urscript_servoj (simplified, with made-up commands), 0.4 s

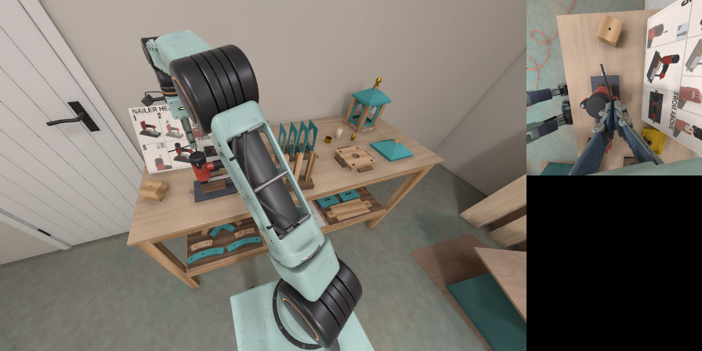R joints -26 37 -10 62 6 82 95, 588 203 230, 0 0 -100, 98 21 0, 3. Torso joints 281. Base. Camera -3 111 618, 66 -20 -72, -30 -96 0
servoj([-0.4462, 0.6416, -0.1758, 1.0736, 0.1036, 1.4306, 1.6518])
rq_move(250)
set_torso([0.281])
set_base([0.000, 0.000, 0.0000])

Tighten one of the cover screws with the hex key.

servoj([-0.3448, 0.6251, 0.0062, 1.0946, -0.0079, 1.4181, 0.7667])
rq_move(255)
